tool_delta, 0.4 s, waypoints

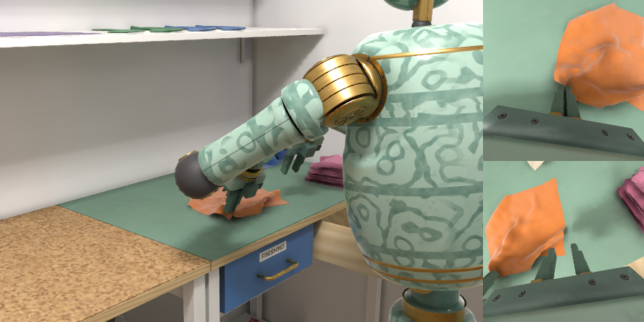R 137 411 1567, -27 87 40, 83 0 56, 30. L -29 480 1423, -32 87 37, 75 -1 66, 2. Base. Camera 1312, 0 24 97, 100 0 0

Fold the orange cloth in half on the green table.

R481473545495501510500 L500500500500500500501 B500500500
